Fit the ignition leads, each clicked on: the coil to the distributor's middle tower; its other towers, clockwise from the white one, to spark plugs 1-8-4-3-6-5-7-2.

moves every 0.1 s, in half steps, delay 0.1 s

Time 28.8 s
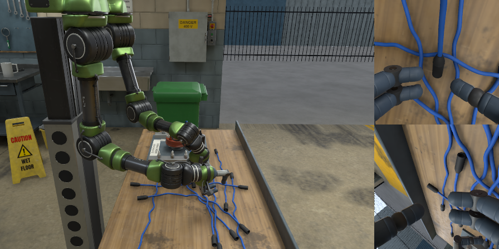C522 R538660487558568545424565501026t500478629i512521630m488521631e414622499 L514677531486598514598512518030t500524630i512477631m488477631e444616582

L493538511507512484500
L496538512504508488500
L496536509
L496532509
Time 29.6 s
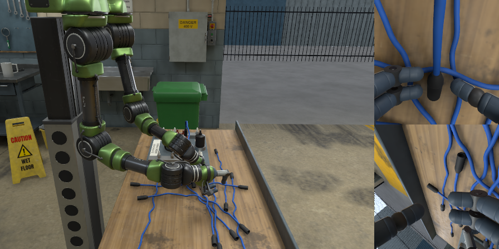C522 R538660487558568545424565501026t500478629i512521630m488521631e414622499 L513687534497598519599501511030t500524630i512477631m488477631e440618585

hold
Lt500495500i500505500m500505500
hold
Lt500495500i500505500m500505500
Lt500495500i500505500m500505500
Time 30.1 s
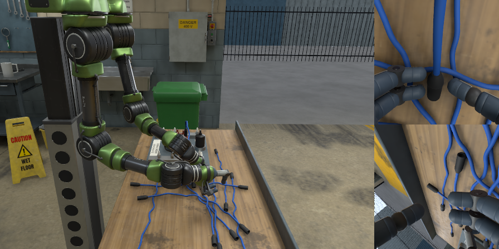C522 R538660487558568545424565501026t500478629i512521630m488521631e414622499 L513687534497598519599501511022t500520630i512481631m488481631e440618584

Lt500495500i500505500m500505500
Lt500495500i500505500m500505500
Lt500495500i500505500m500505500
Lt500496497i500503498m500503498
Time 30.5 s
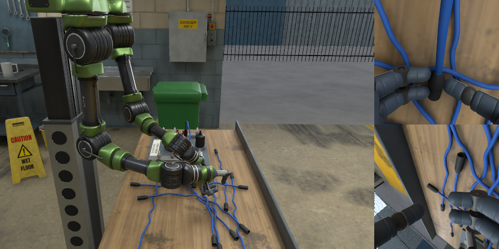C522 R538660487558568545424565501026t500478629i512521630m488521631e414622499 L513687534497598519599501511013t500516630i512485631m488485631e440618584

Lt500487491i500510494m500510494
Lt500480483i500516489m500517489
Lt500479483i500518488m500518488
Lt500481486i500519488m500519488
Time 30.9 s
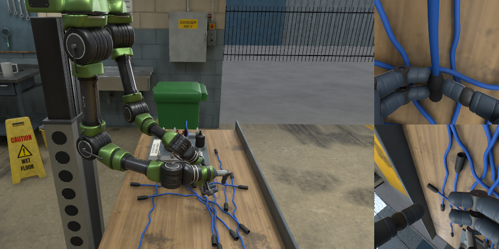C522 R538660487558568545424565501026t500478629i512521630m488521631e414622499 L513687534497598519599501511009t500512626i512486631m488486631e440618584

Lt500483489
Lt500484490i500520487m500519487
L498488501
L499472503
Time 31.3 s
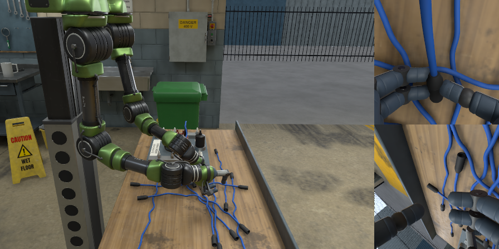C522 R538660487558568545424565501026t500478629i512521630m488521631e414622499 L513687534497598519599501511008t500511625i512485631m488486631e440618584

L499444506502500499500
L497418511506500499500
L492406533522502501500t500484491i500521486
L484410569543502504500
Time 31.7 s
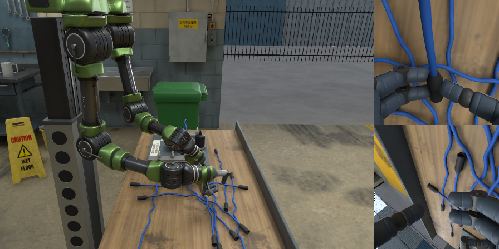C522 R538660487558568545424565501026t500478629i512521630m488521631e414622499 L513677535498598521599500511008t500511625i512485631m488486631e439618585

L475418603564502507500
L473422623574502508500
L471422631578500508500t500484492m500520486
L472420636581500508500
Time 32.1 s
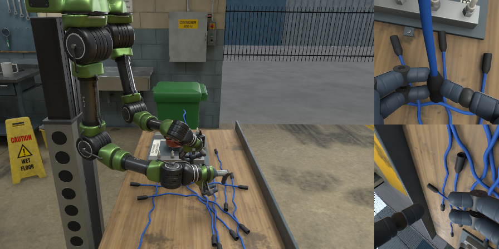C522 R538660487558568545424565501026t500478629i512521630m488521631e414622499 L509663552495584554600500509009t500511625i512485631m488486631e438618586

L469426635578498508500
L471438634575498507500
L474474620561498504500
L482524599540500503500
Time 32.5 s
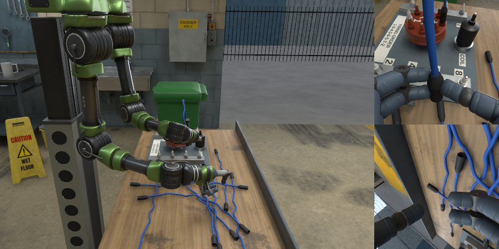C522 R538660487558568545424565501026t500478629i512521630m488521631e414622499 L505650576492553585600500510009t500512626i512486631m488486631e434620590

L488558571
L492566547
L494550528
L496528512
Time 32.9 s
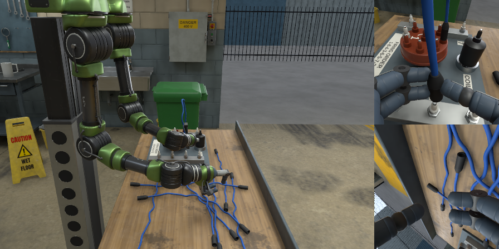C522 R538660487558568545424565501026t500478629i512521630m488521631e414622499 L503658588491542591600500510009t500512626i512486631m488486631e430621596

hold
hold
Lt500484492i500521485m500520485
hold
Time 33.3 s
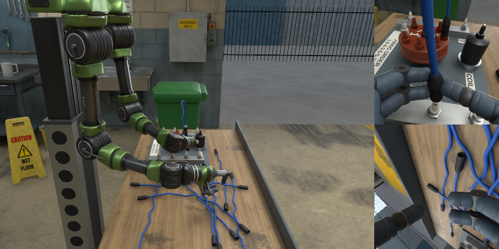C522 R538660487558568545424565501026t500478629i512521630m488521631e414622499 L502661589491542590600500510009t500512626i512486631m488486631e430621597

L498500501499500503500
L501502502500500507500
L503506501500500512500
L503508501502500515500
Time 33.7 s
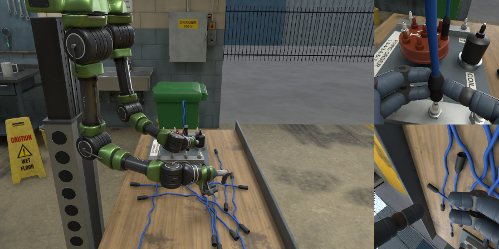C522 R538660487558568545424565501026t500478629i512521630m488521631e414622499 L503661589490541590599503510009t500513628i512486631m488486631e430621596

L502510499501500513500
L500512500502500511500
L500516500
L498520501
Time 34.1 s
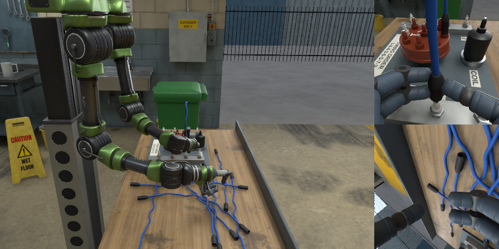C522 R538660487558568545424565501026t500478629i512521630m488521631e414622499 L503663589487539591599510510009t500513628i512486630m488486631e432621595

L498520501
L498520501
L498516501
Li500520485m500520484
